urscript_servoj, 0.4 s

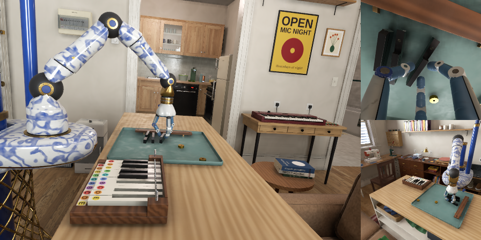R joints -20 36 -3 99 2 45 31, 520 144 894, 0 0 -100, 97 -26 0, 29, tips 0 -22 146, 20 12 147, -20 11 146. Torso joints 529. Base. Camera 431 -933 1209, 14 97 -22, 99 -13 8
servoj([-0.3447, 0.6224, -0.0508, 1.7290, 0.0346, 0.7894, 0.5410])
rq_move(203)
set_thumb([0.000, -0.022, 0.146])
set_index([0.020, 0.012, 0.147])
set_middle([-0.020, 0.011, 0.146])
set_torso([0.529])
set_base([0.000, 0.000, 0.0000])

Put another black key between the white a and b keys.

servoj([-0.3444, 0.6223, -0.0507, 1.7299, 0.0345, 0.7876, 0.5406])
rq_move(220)
set_thumb([0.000, -0.017, 0.146])
set_index([0.015, 0.009, 0.147])
set_middle([-0.016, 0.009, 0.146])
set_base([0.000, 0.000, 0.0003])
